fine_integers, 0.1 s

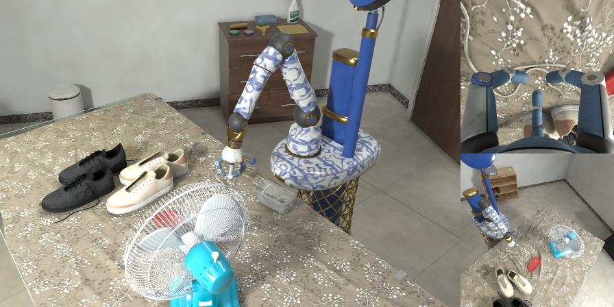R 433 -44 77, 16 -2 -99, 98 -16 16, 33, tips 0 -25 133, 21 12 132, -21 12 133. Camera 1307 1118 1154, -50 -67 -55, -80 60 0
43344,-4371,7701,22994,19615,1652,3307,0,-2457,13276,2137,1197,13240,-2144,1195,13254

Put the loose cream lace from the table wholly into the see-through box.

43464,-4537,7556,22759,19777,1612,3303,0,-2453,13284,2162,1201,13254,-2171,1202,13267
